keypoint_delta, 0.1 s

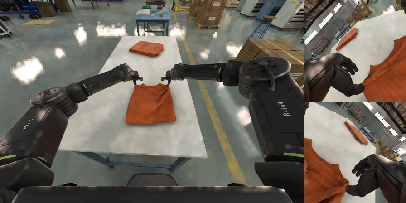R 110 456 564, -1 98 18, -10 -18 98, 32, tips 13 17 105, 17 61 105, 3 61 105, -10 62 102, -23 64 92. L -112 456 562, 1 99 17, -10 17 -98, 32, tips 12 -17 104, 17 -62 105, 4 -61 105, -11 -62 102, -23 -63 92. Base. Head 0 50. Camera 1358, 0 77 64, 100 0 0

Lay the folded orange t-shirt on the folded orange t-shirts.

R497500478498502503490497510t500500500i500500500m500500500r500499500l500499500 L500500500500499504499501495t500500500i500500500m500500500r500500500l500500500 B500500500
